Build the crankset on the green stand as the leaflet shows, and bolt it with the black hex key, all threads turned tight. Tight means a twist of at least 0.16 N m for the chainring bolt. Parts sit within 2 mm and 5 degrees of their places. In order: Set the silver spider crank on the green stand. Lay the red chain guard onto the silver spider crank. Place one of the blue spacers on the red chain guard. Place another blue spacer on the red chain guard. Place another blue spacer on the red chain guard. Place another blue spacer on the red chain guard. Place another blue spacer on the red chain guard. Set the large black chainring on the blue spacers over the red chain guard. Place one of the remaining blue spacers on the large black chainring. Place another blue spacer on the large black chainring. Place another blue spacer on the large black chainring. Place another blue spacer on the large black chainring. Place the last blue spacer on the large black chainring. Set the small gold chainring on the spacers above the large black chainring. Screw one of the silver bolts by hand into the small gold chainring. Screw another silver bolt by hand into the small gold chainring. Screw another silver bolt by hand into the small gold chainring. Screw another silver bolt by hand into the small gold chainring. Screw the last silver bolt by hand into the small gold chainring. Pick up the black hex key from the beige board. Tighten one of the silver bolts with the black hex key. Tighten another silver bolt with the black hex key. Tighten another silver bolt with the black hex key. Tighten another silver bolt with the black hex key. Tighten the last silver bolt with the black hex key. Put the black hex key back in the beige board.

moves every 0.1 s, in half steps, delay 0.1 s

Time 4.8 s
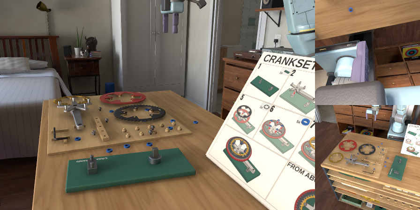C517 R511506482500600499464501593072e588435465

hold
R500494500
R500482500e500482500
R500464500e500464500
R500452500e500456500
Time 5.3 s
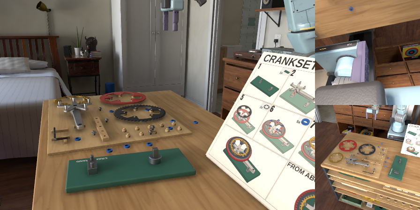C517 R511502482500600499465501594072e588431465

R500450500e502458499
R500454500e500458500
R500458500e500458500
R500464500e498458501
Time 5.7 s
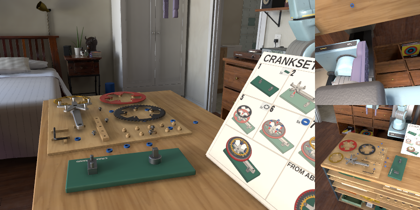C517 R511491482500600500465501593072e589422465

R500478500e496464500
hold
hold
hold
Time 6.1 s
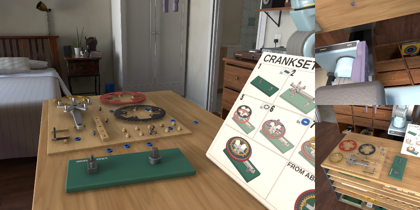C517 R511489482501600499465501594072e588418465

hold
hold
B500498500
B500489500
B500476500
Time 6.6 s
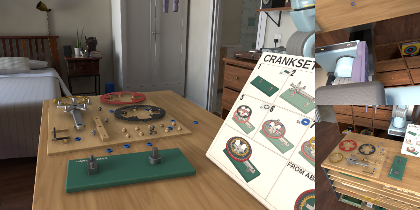C517 R511488483500600500465500593072e588418467

B500463500
B501453501
B501446501
B500441501
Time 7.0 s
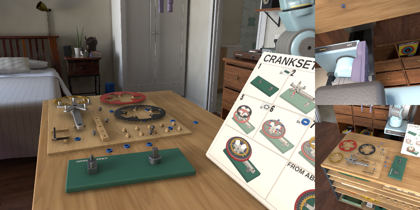C517 R503489500501600500464501593072e581418484

B500438500
B500440500
B500445500
B501453501
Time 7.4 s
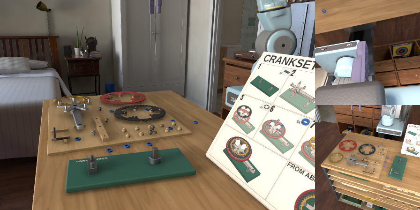C517 R495489523501600499464501593072e571418508

B501462501
B500473500
B499487500
hold
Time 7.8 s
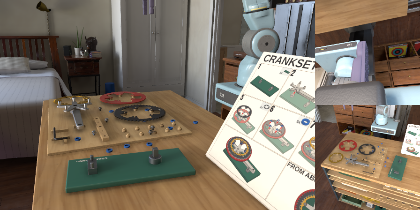C517 R490489537501600499464501593072e567418520

hold
hold
hold
hold
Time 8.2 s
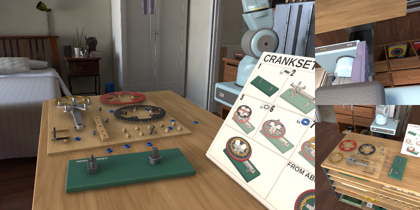C517 R490489536500600499464501593072e567418519

hold
R484518482500512500460
R465536463500524500500
R450552446500532500500
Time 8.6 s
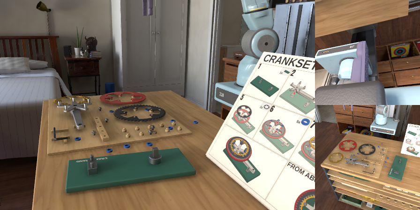C517 R485494531501600500475501597072e563419518

R442560437500538500500
R440564433498542501500
R438566433498542501500
R438564433500542500500
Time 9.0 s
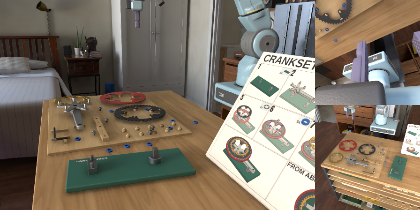C517 R473506519501600499503501600042e549426512

R440564433501542502500
R439566432499544503500
R440564433498542501500
R438564433500542500500
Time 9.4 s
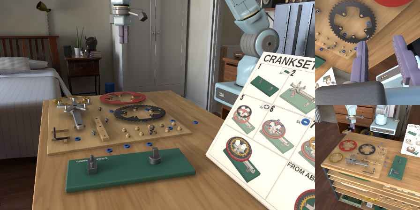C517 R460520504500600499534501594032e535436502

R440564433500542500500
R441564435498542501500
R439566434498542501500
R438566433500544500500
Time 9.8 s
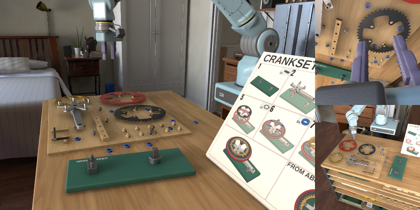C517 R446534490500600499562500578032e522452492

R440564433501542502500
R441564435499542503500
R442566437498540501500
R446566442500536500500
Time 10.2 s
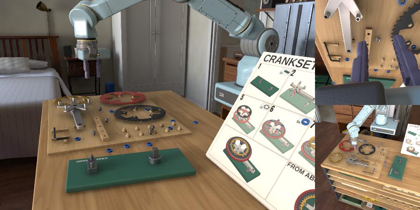C517 R434548476500600500583500555032e511473483

R453564451500532500500
R465558465498524501500
R473554475498518501500
R482546483498512501500
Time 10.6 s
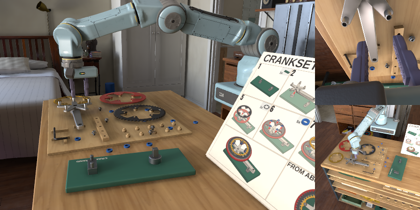C517 R425561467500600500592500538032e504496482

R489538490
R493520497500502500500
hold
hold
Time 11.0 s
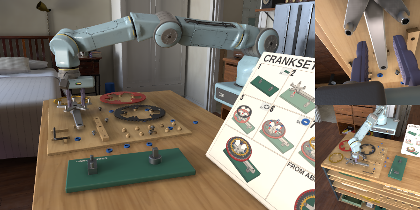C517 R424566466501600500593500536032e503503483

R501500502
hold
hold
hold
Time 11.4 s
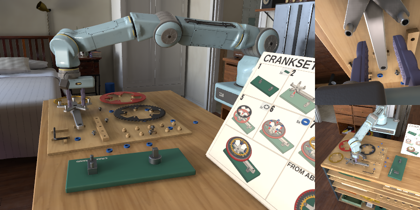C517 R424566466500600500593500536032e503503483

R498518501
R497536502
R498544504502500499500
R499536503
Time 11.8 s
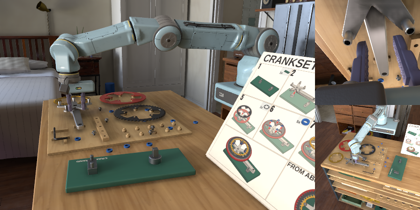C517 R424572466501600500593499536032e502508484

R503530501
R502524499
R502512499
hold
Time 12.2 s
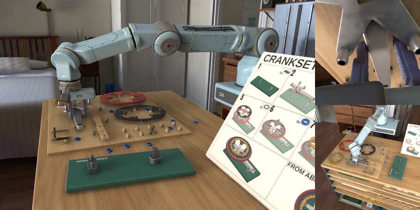C517 R424578466501600501593499536032e502511484

hold
R500500500500500500468
hold
hold
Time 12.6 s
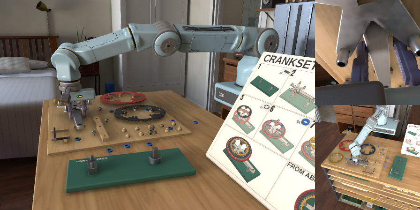C517 R424577466501600501593499536026e502510483

hold
hold
hold
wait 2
R500486500
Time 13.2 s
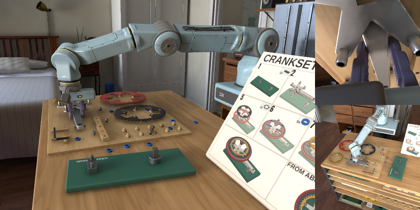C517 R424577466501600501593499536025e502510483

R500470500
R500460500
R503460498500496500500
R511464484500476500500
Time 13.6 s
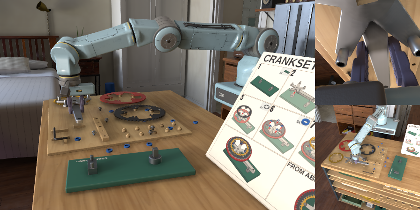C517 R424571466501600500593499537025e502505483

R522468468503452501500
R533478451503428501500
R542486442502412499500
R546490437500404500500
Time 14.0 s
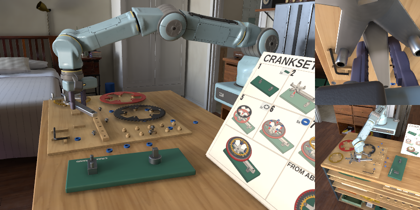C517 R431566457500600501564499577025e507495476

R546490434500400500500
R546490434502400499500
R545492435502402499500
R546492434500400500500
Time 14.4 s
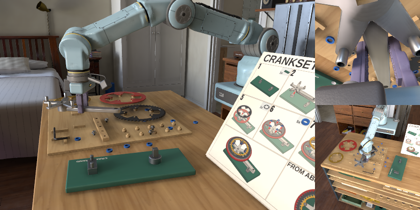C517 R440565442500600501493499600025e512487470

R546492437501402502500
R545492435501400502500
R545492432500398500500
R545492435500400500500
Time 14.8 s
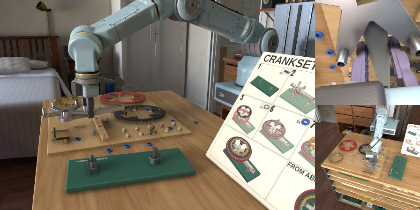C517 R450564428500600501427499568025e516483466

R545492435500402500500
R546492434500400500500
R545492435498402501500
R545492435498402501500
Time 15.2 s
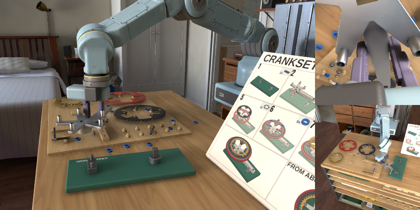C517 R460562414500600500400500500025e519483462

R546492434500400500500
R545492435500400500500
R545492435500400500500
R545492435500400500500
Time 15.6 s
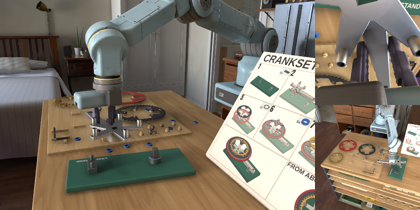C517 R469561400500600500428500431025e523485456

R544494438500404500500
R542494442499410498500
R537496446499418498500
R531500455500430500500
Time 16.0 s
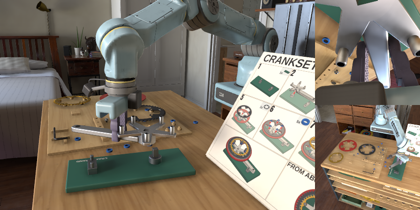C517 R478560387500600500487500401025e527490450

R525502461500440500500
R520510471500454500500
R515516479500468500500
R507510489500484500500
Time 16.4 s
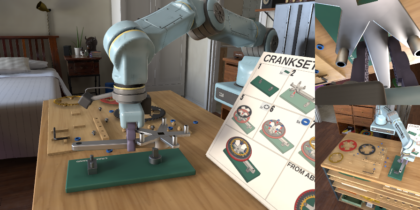C517 R483563380500600500524500403025e530496445

R502500496499494498500
hold
hold
hold
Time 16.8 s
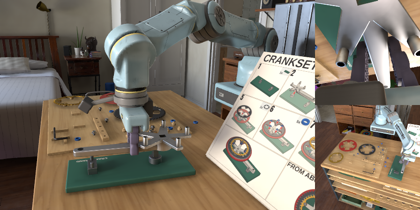C517 R483563379500600500526500403025e530497445

R494504518
R489510535
R485512540
R486510534501498497500
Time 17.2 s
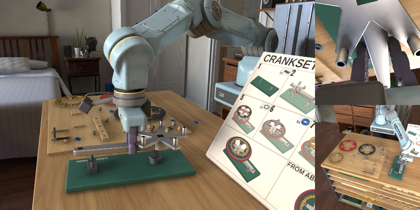C517 R481565385500600500525500403025e526492449

R489508528
R492506521
R496508512
R500512504
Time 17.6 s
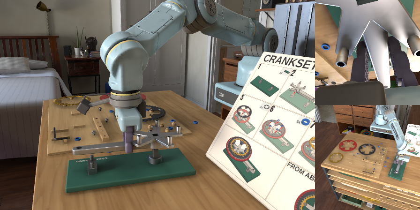C517 R479567390501600500526500404025e524491452

R501516502
R500514500
R500508500
hold
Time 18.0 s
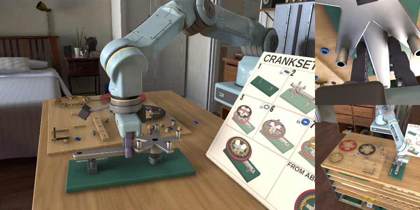C517 R479570390501600500526500404025e524492452

hold
hold
R500504500
R500512500
R500516500
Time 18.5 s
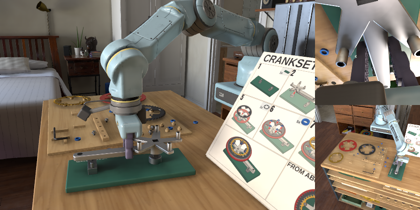C517 R479571390501600500526500404025e524493452

R500514500
R500508500
hold
hold
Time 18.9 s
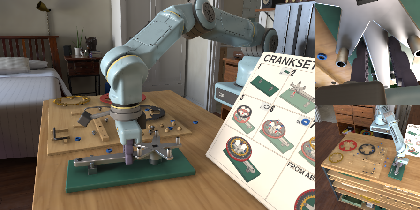C517 R479574390501600500526500404025e523495451

R500500500500500500510
R500500500500500500505
hold
hold
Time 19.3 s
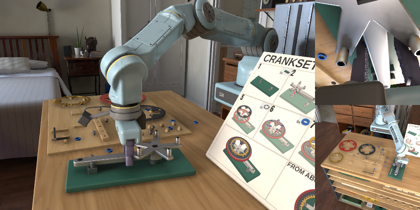C517 R479574390501600500527500404034e523495451

hold
hold
R501498502
R500496504
R499486503
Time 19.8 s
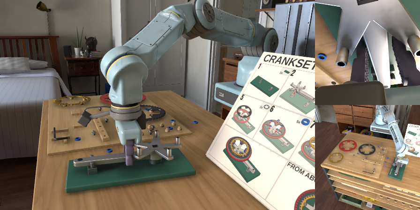C517 R479573390501600500527500404031e523494452

R499474503
R500466500500500500497
R500464500
R495468515500504500500
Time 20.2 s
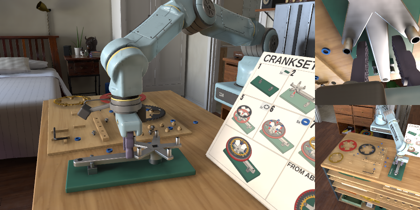C517 R479567390501600500526500404028e524490453

R489476540500510500500
R479482569500520500500
R474492591500526500500
R469500606500530500500
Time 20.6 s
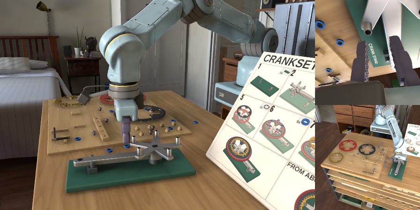C517 R476563401501600500516500401028e521479462

R468504609500530500500
R468506609500530500500
R469506610500532500500
R469506610500532500500
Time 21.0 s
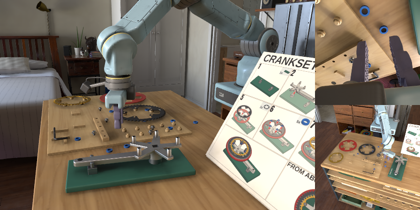C517 R470564425501600500494500400028e516470477

R469506610500530500500
R468506611500530500500
R469506610499532498500
R470506608500530500500
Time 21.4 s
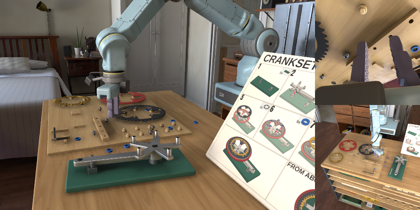C517 R463566449501600499470500404028e513465491

R468506609502530499500
R468506609502530499500
R468506609500530500500
R470504608500530500500
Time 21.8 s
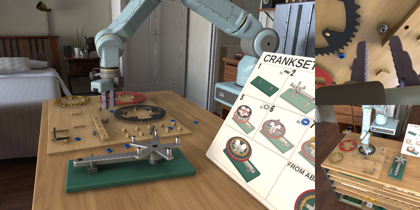C517 R457567472501600499449500414028e511463504

R468506611500532500500
R468506611500532500500
R469506606500530500500
R471506602500528500500
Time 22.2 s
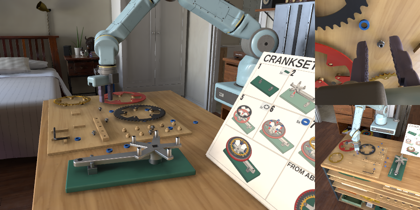C517 R450568496501600499431500428028e509465517

R473508594500526500500e494514539
R476508583500522500500
R479510569500520500500
R483514557500516500500
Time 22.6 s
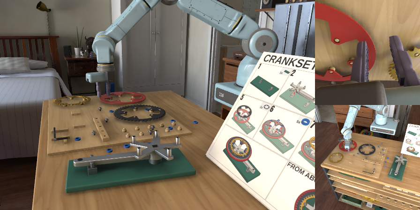C517 R445570516501600499418500442028e507468525

R489520540500510500500
R494516525501506502500
R496508509
hold
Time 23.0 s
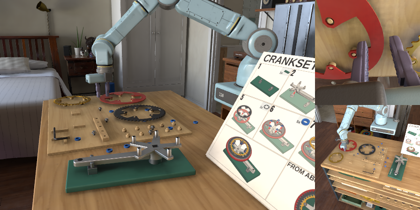C517 R443573523500600499414500448028e506471528

R500500500
hold
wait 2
R499510498
R499520498499502498500
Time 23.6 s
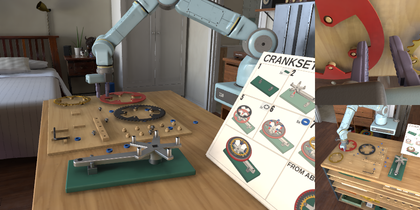C517 R443574523500600499414499448028e506471528

R498524497
R497518499
R499510498
hold
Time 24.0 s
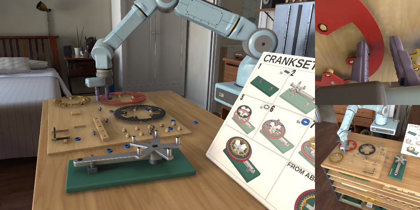C517 R442577523501600499414500449028e505475528

hold
R500500500500498500472
hold
R500500500500500500500
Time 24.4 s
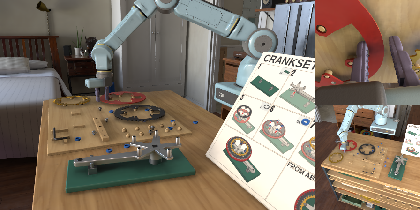C517 R442578523501600499414500448019e505475528

hold
hold
hold
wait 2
R500482500
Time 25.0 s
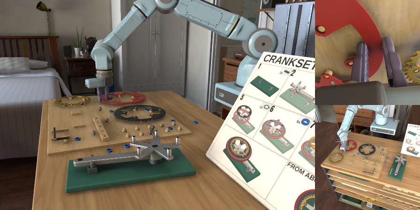C517 R442578523501600499414500449018e505475528

R500464500
R501456502
R502458496
R506464475502502499500
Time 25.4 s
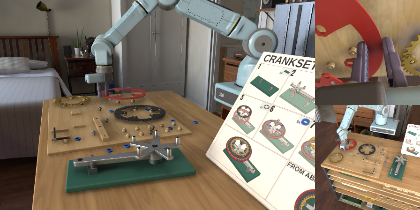C517 R442570523500600498414499449018e507469528

R512470448502504499500
R520480417500508500500
R526486402499510498500
R527490392501510497500
